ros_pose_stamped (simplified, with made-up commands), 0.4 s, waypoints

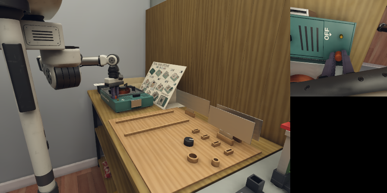R 533 178 933, 0 -1 -100, -97 -24 0, 16. Base. Camera 139 -685 1217, 56 78 -29, 81 -58 1
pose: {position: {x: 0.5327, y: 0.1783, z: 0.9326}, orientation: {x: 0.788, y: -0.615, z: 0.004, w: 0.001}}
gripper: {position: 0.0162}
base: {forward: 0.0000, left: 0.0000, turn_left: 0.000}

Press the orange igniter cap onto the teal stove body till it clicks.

gripper: {position: 0.0312}
base: {forward: -0.0002, left: 0.0002, turn_left: 0.000}
